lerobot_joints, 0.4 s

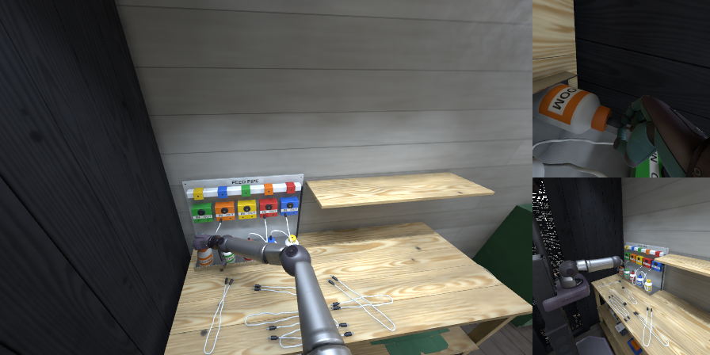R joints 1 94 68 53 -23 4 -130, 763 398 172, 85 21 -48, -24 97 0, 0, tips 18 40 104, 19 54 106, 7 44 65, -10 42 57, -22 41 52. Torso joints 835. Base. Camera 34 143 929, 87 -12 -47, -13 -99 0
{"j1.pos": 1.5, "j2.pos": 94.3, "j3.pos": 68.2, "j4.pos": 52.9, "j5.pos": -23.3, "j6.pos": 4.3, "j7.pos": -129.9, "grip.pos": 0, "thumb_x.pos": 18.3, "thumb_y.pos": 39.8, "thumb_z.pos": 103.9, "index_x.pos": 19.0, "index_y.pos": 54.5, "index_z.pos": 105.8, "middle_x.pos": 6.7, "middle_y.pos": 44.0, "middle_z.pos": 64.9, "ring_x.pos": -10.0, "ring_y.pos": 42.3, "ring_z.pos": 57.5, "little_x.pos": -21.8, "little_y.pos": 40.8, "little_z.pos": 52.0, "t1.pos": 835.0, "forward.pos": 0.0, "left.pos": 0.0, "turn_left.pos": 0.0}

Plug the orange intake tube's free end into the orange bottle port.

{"j1.pos": 1.7, "j2.pos": 94.4, "j3.pos": 68.5, "j4.pos": 53.1, "j5.pos": -23.7, "j6.pos": 3.9, "j7.pos": -130.3, "grip.pos": 17, "thumb_x.pos": 16.8, "thumb_y.pos": 26.2, "thumb_z.pos": 106.5, "index_x.pos": 17.1, "index_y.pos": 68.1, "index_z.pos": 107.3, "middle_x.pos": 6.0, "middle_y.pos": 43.3, "middle_z.pos": 75.0, "ring_x.pos": -10.0, "ring_y.pos": 40.3, "ring_z.pos": 65.5, "little_x.pos": -21.3, "little_y.pos": 39.5, "little_z.pos": 58.6, "t1.pos": 835.5, "forward.pos": 0.0, "left.pos": 0.1, "turn_left.pos": 0.0}
